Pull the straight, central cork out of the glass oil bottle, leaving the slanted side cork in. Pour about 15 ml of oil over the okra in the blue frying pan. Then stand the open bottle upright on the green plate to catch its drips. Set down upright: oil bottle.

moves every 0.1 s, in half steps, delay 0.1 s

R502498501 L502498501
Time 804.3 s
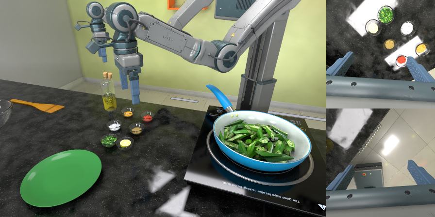C529 R426567500500600500459500591110e503546534 L475567390500600500459500591110e552546425

L501500503502502501500
L499502506502506504500
L494506513503512507500
L493512519505518510500
L488518528508526514500
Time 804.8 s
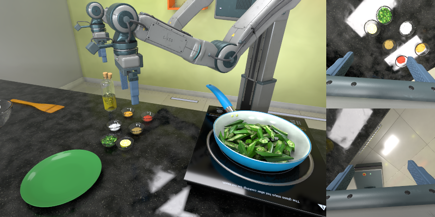C529 R426567500500600500459500591110e503546534 L474568391498600501462498593110e553547425

R503496502 L485524533511532516500
L480526540513536520500
L478528543514538523500
L479528546515540526500
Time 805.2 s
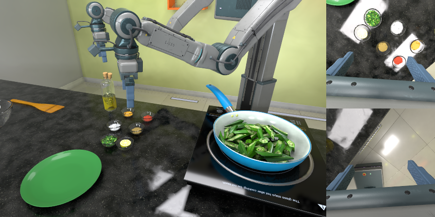C529 R426567500500600500459500591110e503546534 L472572396490599508479490597110e555550427

L481526547514540527500
L481522550513540529500
L481522550512538531500
L481518550512538531500
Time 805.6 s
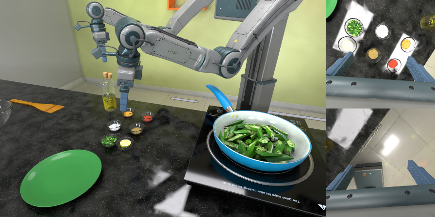C529 R426567500500600500459500591110e503546534 L468577403479596518502482598110e559554428

L483518551512538531500
L485514552511536532500
L484512553511536535500
L486508553510534537500
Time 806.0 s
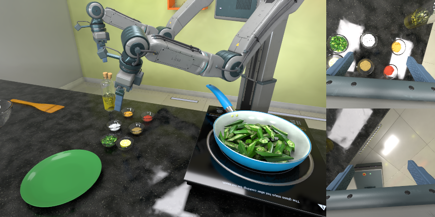C529 R426567500500600500459500591110e503546534 L465580411468590529525478594110e562558430

L486504553510532537500
L489502552509530539500
L489500552509530539500
L490498550508528540500
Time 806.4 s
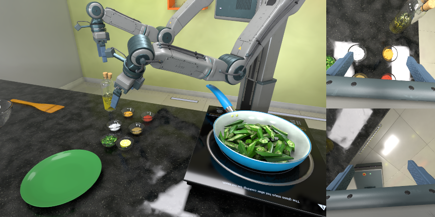C529 R426567500500600500459500591110e503546534 L463581419457581540545481587110e567562433

L490494550507526542500
L492494547507524542500
L494490543507522542500
L497490538506518536500
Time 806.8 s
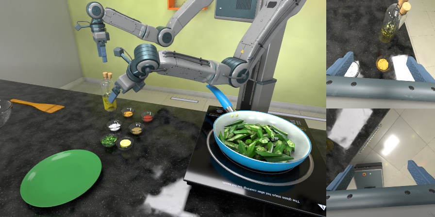C529 R426567500500600500459500591110e503546534 L461581427447569550561489579110e571566435

L497488531504514531500
L500490523504510524500
L501492517503508518500
hold
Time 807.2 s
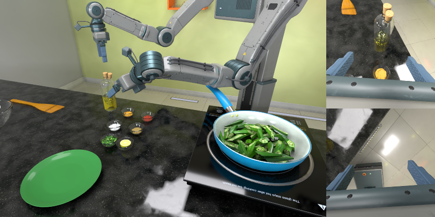C529 R426567500500600500459500591110e503546534 L460580431441558556568498574110e574568437

hold
hold
L502498501
hold
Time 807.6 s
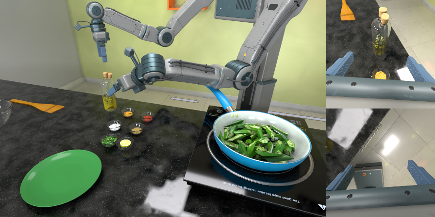C529 R426567500500600500459500591110e503546534 L460580432440556557569500573110e575568437

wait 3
L503496502
L503494502
hold
hold
L503496502
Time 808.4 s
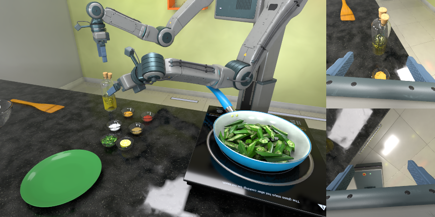C529 R426567500500600500459500591110e503546534 L460579432440556557569500573110e575568437

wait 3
L495500509
L486504515
L472508527
L458512538498500499497
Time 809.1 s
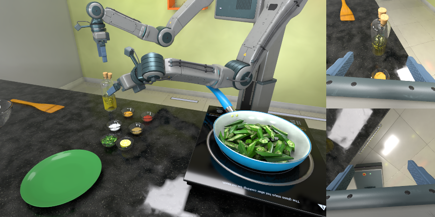C529 R426567500500600500459500591110e503546534 L458580434440556557569500573110e573568438

L444518552500500500500
L433524562501500503487
L430530567506500509500
L434536565512500515480
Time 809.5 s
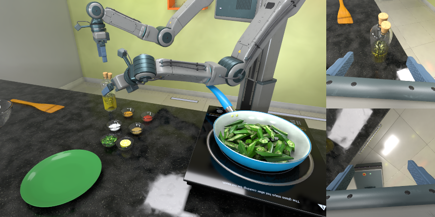C529 R426567500500600500459500591110e503546534 L450583441440556557569500572106e566565444

L443532554516500517500
L457528544516498517500
L469518531512498512500
L480512521508498510500
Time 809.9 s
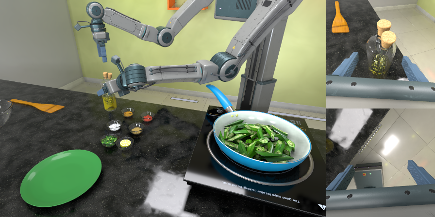C529 R426567500500600500459500591110e503546534 L441588450436546561569500572090e562562446

L490506513
L498502508502500504497
L501498503502500501497
hold
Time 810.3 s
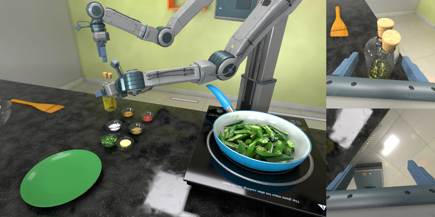C529 R426567500500600500459500591110e503546534 L439590452434542562569500573090e562561447

hold
L503498499500500500460
L503498499500500500460
L503496502500500500460
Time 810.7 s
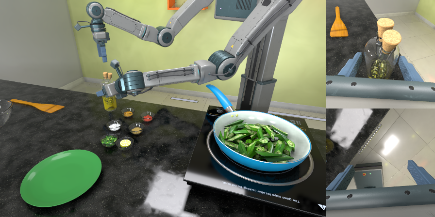C529 R426567500500600500459500591110e503546534 L439590452434542562569500573055e561561446

L503496502500500500490
L503496502500500500490
L502496501500500500490
hold
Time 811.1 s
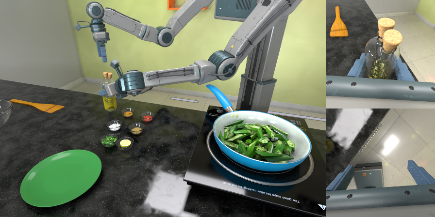C529 R426567500500600500459500591110e503546534 L439590452434542562569500573054e561561447

hold
hold
hold
hold
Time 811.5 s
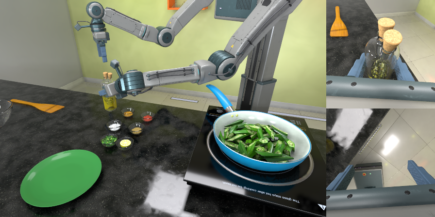C529 R426567500500600500459500591110e503546534 L439590452434542562569500573054e561561446

L504486500
L504474500
L504456500
L503440502
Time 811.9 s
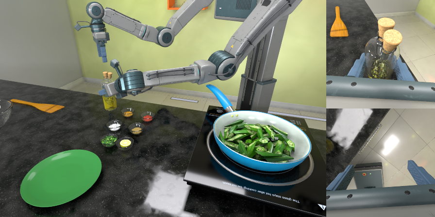C529 R426567500500600500459500591110e503546534 L439588452434543562568500573054e562562447

L503428502
L503426499
L503434499
L503448499
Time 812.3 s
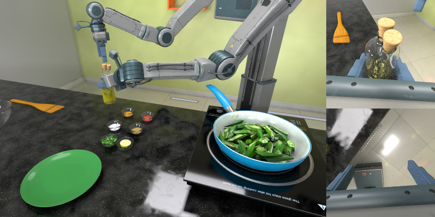C529 R426567500500600500459500591110e503546534 L439579452434542562568500573054e561561448

L503466499
hold
hold
hold
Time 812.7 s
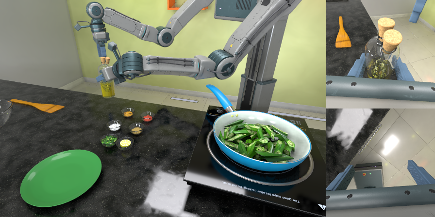C529 R426567500500600500459500591110e503546534 L439574452434542562568500573054e561561448

hold
hold
hold
R505494489497504501497 L503496495497498501500
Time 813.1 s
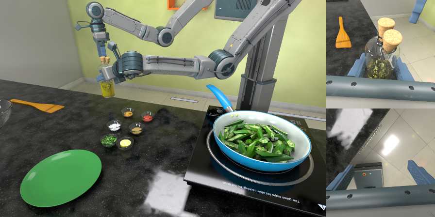C529 R426567500500600500459500591110e503546534 L439574452434542562569500573054e560561448

R507490476494508501491 L503496488493496500500
R510484457492514502500 L504496479487492502500
R513480440487518502482 L503496469482488503500
R516472421483526501500 L504496460476482504500
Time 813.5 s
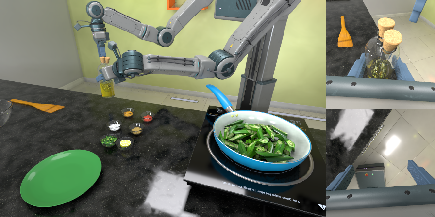C529 R427566495499600496465503593092e504546532 L439574449432545558566504575054e561561448

R519468404481530500491 L503496450472478504500
R525462391478534498500 L504498444469476504500
R528458386476536497490 L502500440466476505500
R530454382474538496500 L503504441468476506500
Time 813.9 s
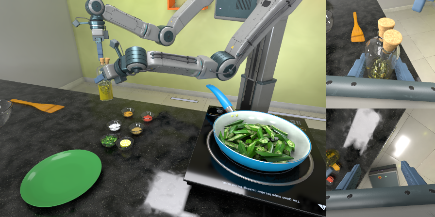C529 R429562482499599487479512597073e505543525 L439574442426551544558515580054e564563449

R535450383474538493491 L501508444470478507500
R536450384475538491500 L503506453472482507500
R540448386474536489492 L503506462477484507500
R540446393476534490500 L502504473482488506500
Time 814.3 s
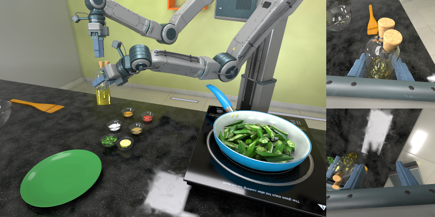C529 R434555463498597474499526597056e508539516 L439576434420554527548530582054e566565451

R539448402477532488495 L502502482488492504500
R537454417481528488500
R532462433483522490500 L502496497
R523470451488516493500
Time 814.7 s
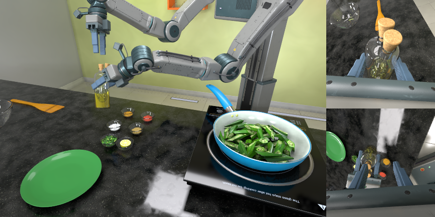C529 R440547447499593463519537591051e510536510 L439577430418554519544537582054e567566452

R518478467491510495500
hold
hold
hold
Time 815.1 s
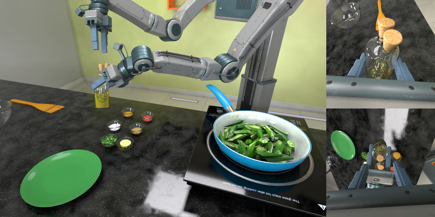C529 R442545443499592460524539589051e511535508 L439577430418554519544537582054e567566452

hold
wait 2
R503496502
R505494503
hold
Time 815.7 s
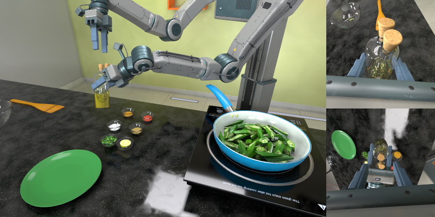C529 R442545443499591460524539589051e511535508 L439577430418554519544537582054e567566452

hold
hold
R504506498500502500497
R504518493
R507536485
